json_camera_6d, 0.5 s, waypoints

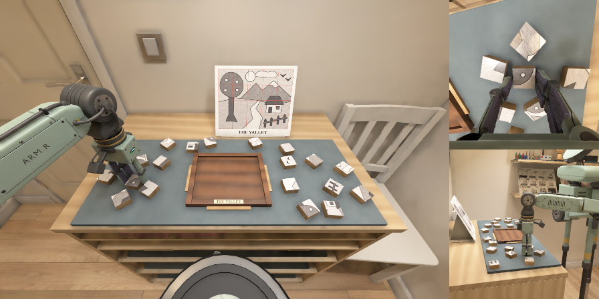R -268 81 524, 0 71 71, -98 -14 14, 46. Base. Head 0 45. Camera 467, 0 -71 -70
{"arm": {"position": [-0.268, 0.081, 0.524], "rotation": [-0.198, 0.691, -0.695, -0.980, -0.141, 0.140], "gripper": 0.046}, "base": [0.000, 0.000, 0.000], "head": [-0.001, 0.781]}

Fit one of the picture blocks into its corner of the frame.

{"arm": {"position": [-0.267, 0.081, 0.524], "rotation": [-0.198, 0.692, -0.694, -0.980, -0.141, 0.140], "gripper": 0.031}, "base": [0.000, 0.000, 0.000], "head": [-0.002, 0.783]}
